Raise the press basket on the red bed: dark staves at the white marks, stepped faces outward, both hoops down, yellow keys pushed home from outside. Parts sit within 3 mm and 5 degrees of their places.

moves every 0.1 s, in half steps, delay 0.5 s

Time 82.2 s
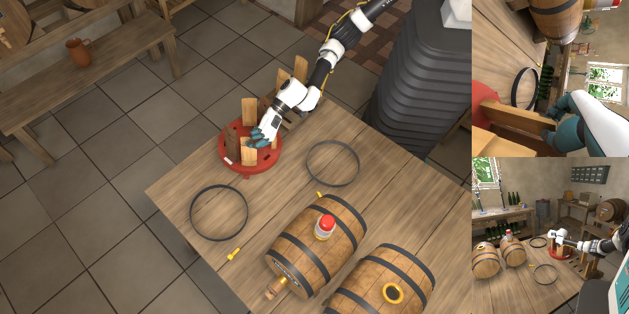C559 R503745416422562500499499400008t514536624i524559625m506559625r490543556l478542551e590703500

Rt500508497i499495498m500496498
Rt499500500i500499500m500499500
Rt500498500i500502500m500502500
Rt500497500i500505500m500504500
Rt501493500i500508500m500508500r500499502l500499501
Ri500506500r500497503l501497503
Rm500504500r500498506l500499504
Rr500499504l500499503
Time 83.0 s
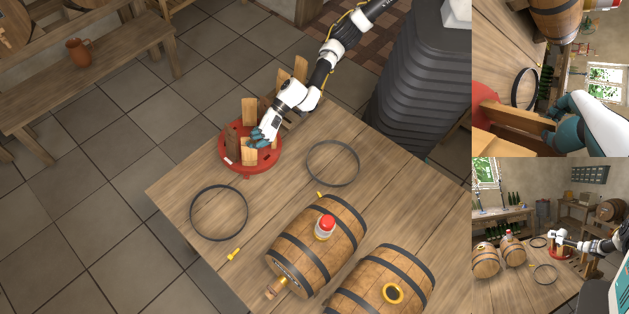C559 R503745416422562500499499400009t514535624i524559625m506559625r490543556l478542551e591703500

Rr500500503l500499505
Rr500500502
R503490501r500500502l501500504
R503478501r500500502
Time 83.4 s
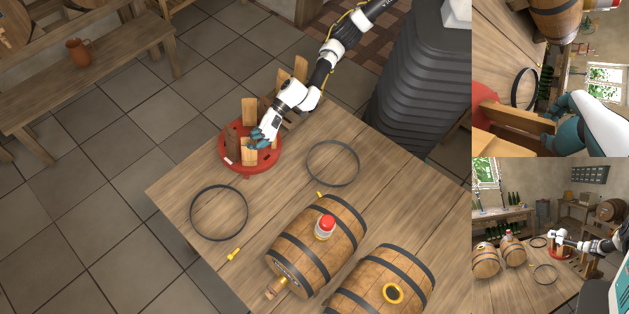C559 R503745416422562500499499400023t515528624i524566625m506566625r490541558l478541552e590703500

R503466501r500500502
R503456501r500500502
R509450500500496500500
R521446498502492499500
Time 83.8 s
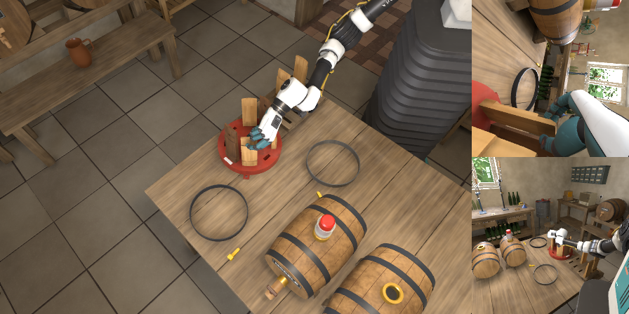C559 R503745416422562500499499400025t515527624i524567625m506567625r490540562l478539557e590703500

R544460494504482500500
R573486490506472499500
R592508492508464498500
R601510492508460498500
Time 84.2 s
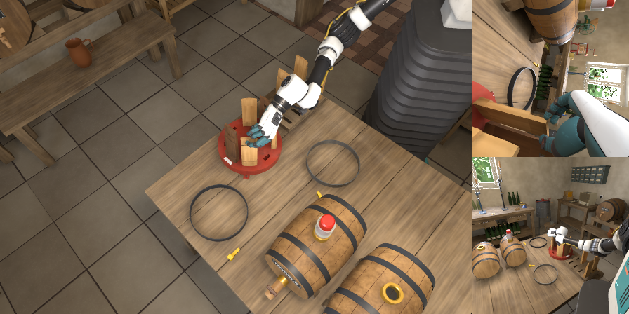C559 R503740416422562500499499400025t515527624i524567625m506567625r490540565l479539560e589702502

R600508495508458498500
R601506497508460498500
R602506498508460498500
R604506497508458498500
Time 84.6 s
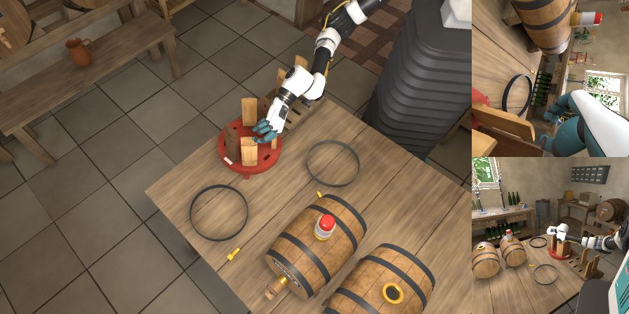C559 R510733414422562493510501400025t515527624i524567625m506567625r490540566l479539560e585698509

R605508499506458499500
R606508501505458497500
R604508502505460497500
R600504504505462497500
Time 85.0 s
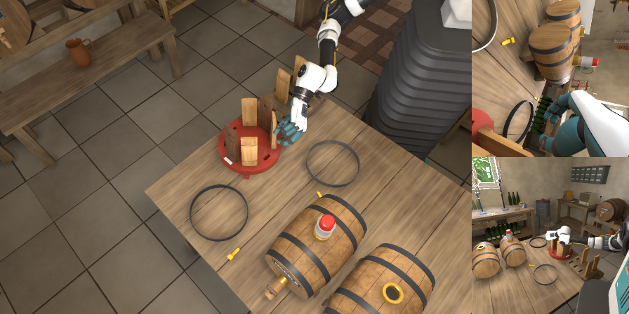C559 R529735412427564476536507407025t515527624i524567625m506567625r490540566l479539560e584696519

R586502506505468497500
R567500505504474498500
R541500502502482499500
R521500501502492499500
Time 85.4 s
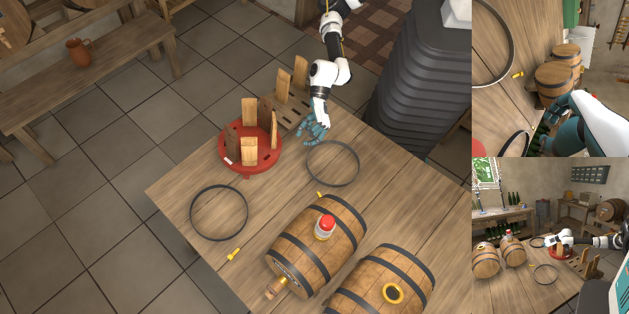C559 R550737412436565460560510421025t515527624i524567625m506567625r490540566l479539560e583692526

hold
hold
hold
hold
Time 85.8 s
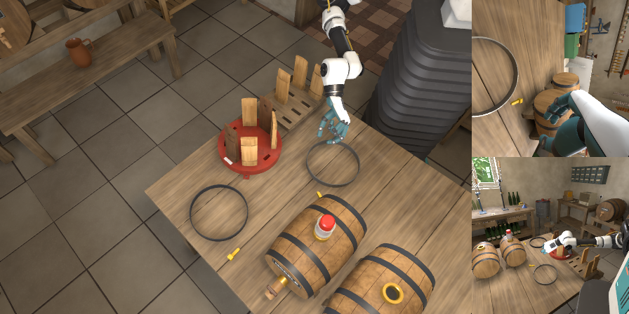C559 R567738413447568449576512436025t515527624i524567625m506567625r490540566l479539560e583690529

hold
R501498497
hold
R501500497
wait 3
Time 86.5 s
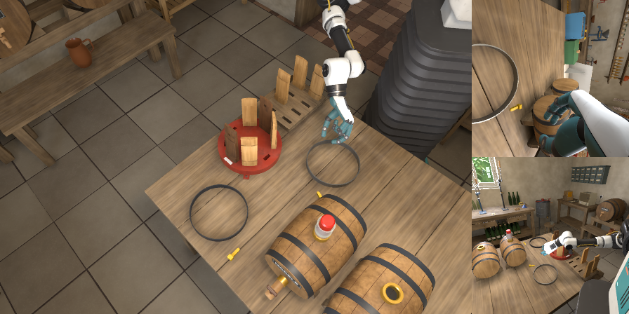C559 R570739413449568448579512439025t515527624i524567625m506567625r490540566l479539560e583690529

hold
B498498501
B495496503
B493493505
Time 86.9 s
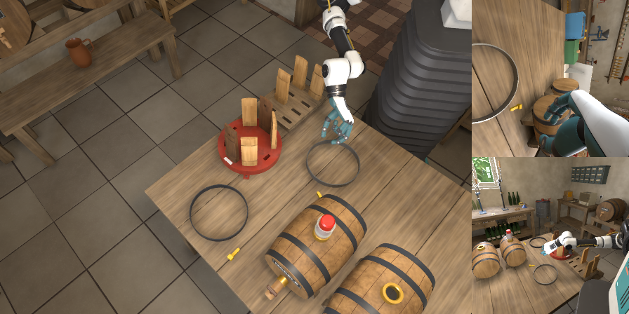C559 R570739413449568448578512439025t515527624i524567625m506567625r490540566l479539560e583691529

B491491506
R501496502 B488489507
B485487508
B483485510
B482483512
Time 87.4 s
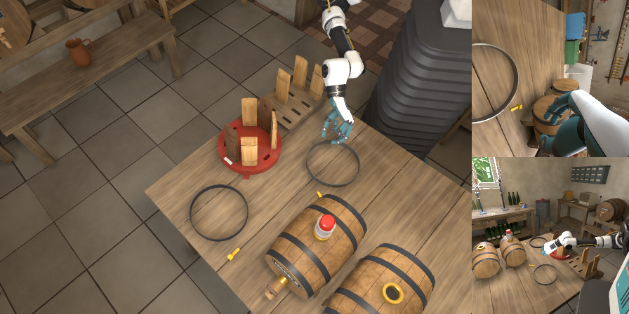C559 R569739413449568447579512440025t515527624i524567625m506567625r490540566l479539560e582691530

B480481513
B478479514
B475478515
B474476516
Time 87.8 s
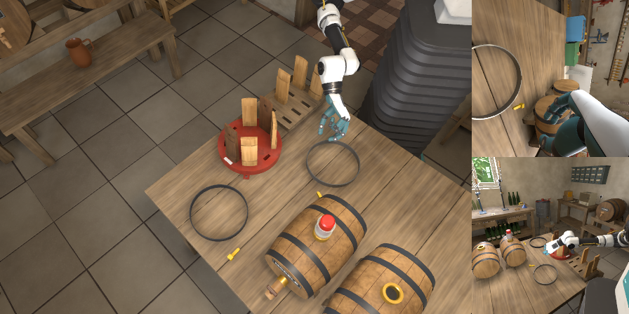C559 R567739416450568446580512441025t515527624i524567625m506567625r490540566l479539560e578690533

B472474517
B471473518
B469472519
B469471519
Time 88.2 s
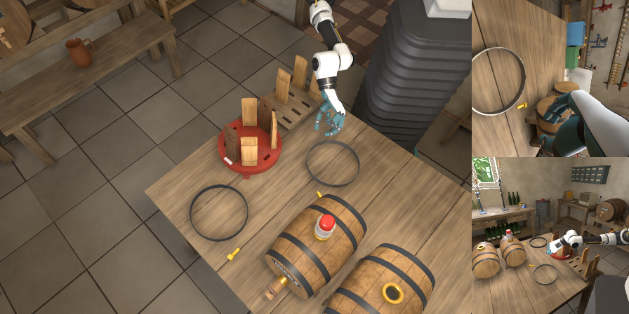C559 R565739422453568444582512445025t515527624i524567625m506567625r490540566l479539560e571690538

B467469520
B467469521
B465468522
B465467522
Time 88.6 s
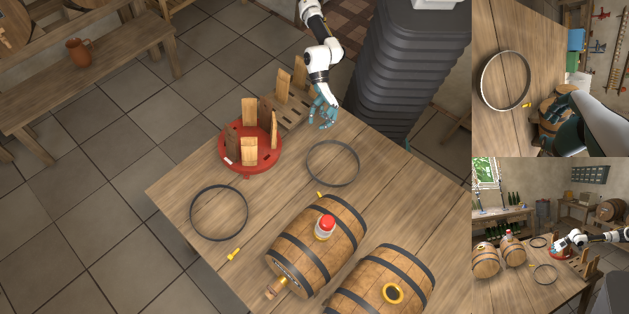C559 R560739429455568442585512449025t515527624i524567625m506567625r490540566l479539560e561690546

B465466522
B465467522
B465467521
B465467522
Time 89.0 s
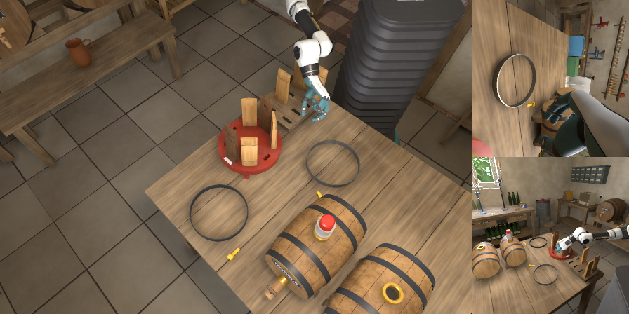C559 R556739436458568440588512453025t515527624i524567625m506567625r490540566l479539560e549690554

B465467522
B465468522
B465468521
B466469521
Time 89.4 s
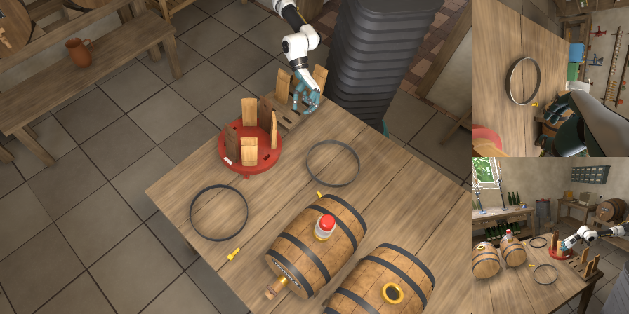C559 R548739446463568437591512460025t515527624i524567625m506567625r490540566l479539560e535690561

B468470520
B469471519
B470471519
B471473518
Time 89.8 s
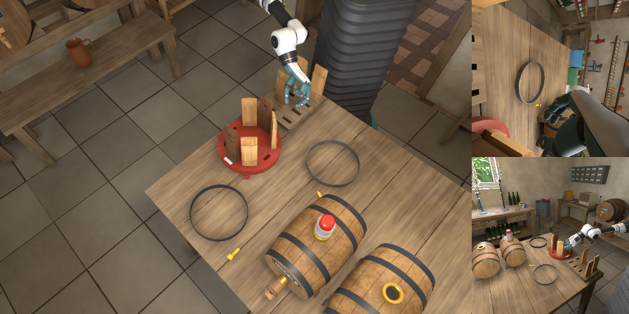C559 R541739454467568435593512465025t515527624i524567625m506567625r490540566l479539560e521690568

B473475517
B474476516
B476477515
B478479513
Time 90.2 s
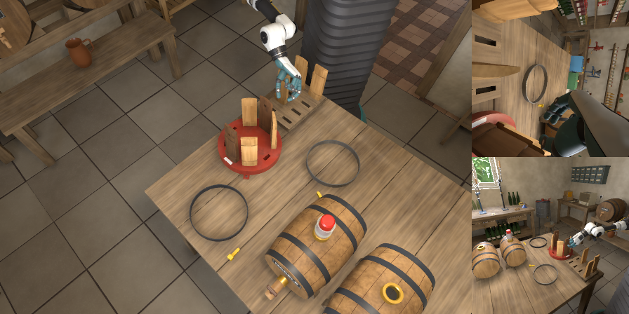C559 R535739461471568433595512471025t515527624i524567625m506567625r490540566l479539560e508690574

B479481512
B481483511
B484486510
B487488509
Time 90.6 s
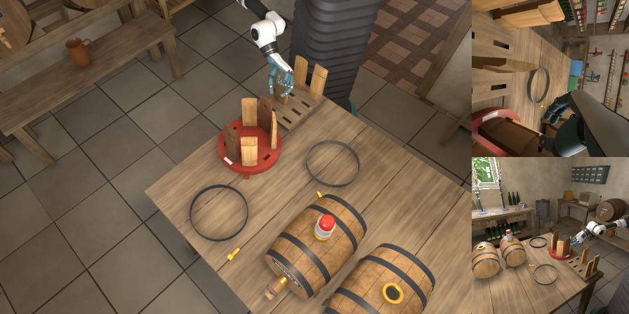C559 R529739466474568431596512476025t515527624i524567625m506567625r490540566l479539560e496690578

B489490508
B491491506
B493494504
B495496502
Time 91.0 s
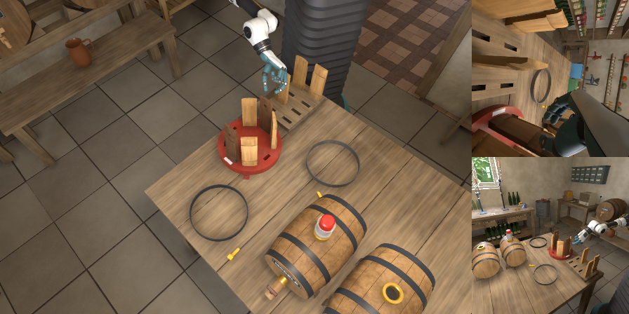C559 R524739470477568431597512479025t515527624i524567625m506567625r490540566l479539560e487690581

hold
B498496502
B495490505
B491482508
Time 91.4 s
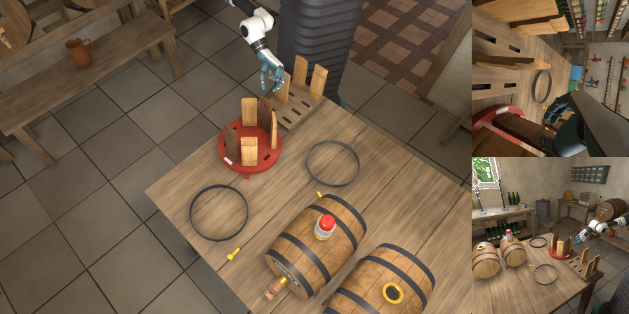C559 R522739472478568430597512481025t515527624i524567625m506567625r490540566l479539560e482691582

B487476510
B484470512
B482467514
B483467514
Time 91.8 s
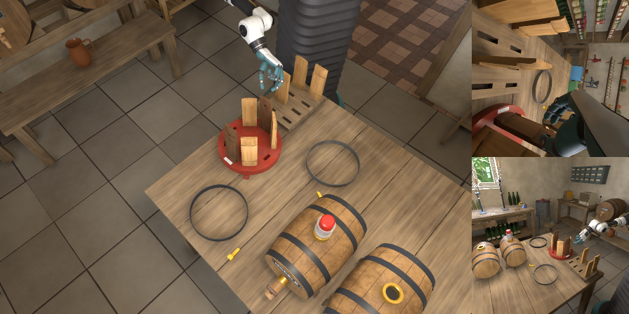C559 R521739472478568430598512482025t515527624i524567625m506567625r490540566l479539560e480690582

B484469513
B486474511
B489480509
B493487506
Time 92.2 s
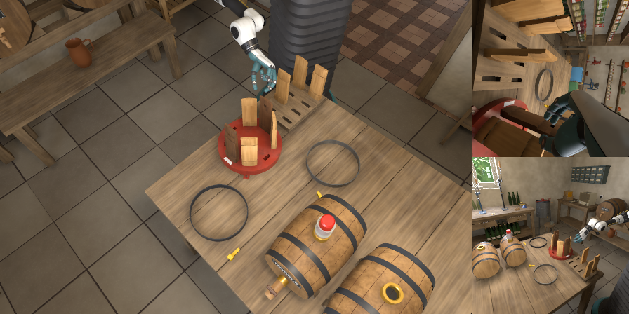C559 R513739473481568430598512485025t515527624i524567625m506567625r490540566l479539560e470690581

hold
hold
hold
R521494510502494499500 B500500500
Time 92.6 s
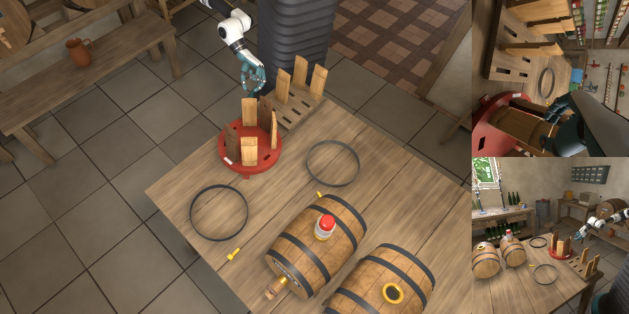C559 R504739473483568429599512488025t515527624i524567625m506567625r490540566l479539560e457690580

R534490523502486499500
R557482539504478500500
R576478549506470499500
R593474556506466499500
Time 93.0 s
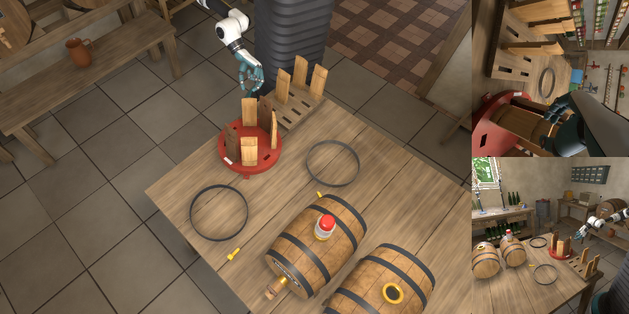C559 R503739473484568429599512489025t515527624i524567625m506567625r490540566l479539560e454691580

R599476560505462497500
R596478562504462496500
R589482563504460496500
R585488567504460494500
